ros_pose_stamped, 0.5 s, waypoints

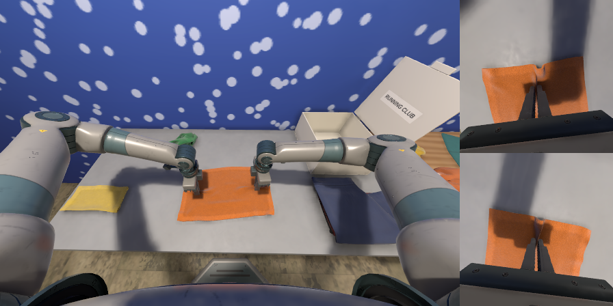R 501 -131 16, 1 0 -100, -100 -7 -1, 6. L 477 159 16, 0 0 -100, 100 6 0, 6. Base. Head 0 49. Camera 132 0 690, 66 0 -75, 0 -100 0
right_pose: {position: {x: 0.5009, y: -0.1313, z: 0.0158}, orientation: {x: -0.730, y: 0.684, z: -0.001, w: 0.003}}
right_gripper: {position: 0.0064}
left_pose: {position: {x: 0.4773, y: 0.1591, z: 0.0156}, orientation: {x: 0.685, y: 0.729, z: 0.000, w: 0.000}}
left_gripper: {position: 0.0063}
base: {forward: 0.0000, left: 0.0000, turn_left: 0.000}
head: {pan: 0.002, tilt: 0.850}

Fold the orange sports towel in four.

right_pose: {position: {x: 0.5049, y: -0.1312, z: 0.0318}, orientation: {x: -0.729, y: 0.685, z: -0.002, w: 0.000}}
right_gripper: {position: 0.0068}
left_pose: {position: {x: 0.4853, y: 0.1591, z: 0.0316}, orientation: {x: 0.686, y: 0.728, z: -0.001, w: -0.002}}
left_gripper: {position: 0.0000}
base: {forward: 0.0000, left: -0.0002, turn_left: 0.000}
head: {pan: 0.005, tilt: 0.837}
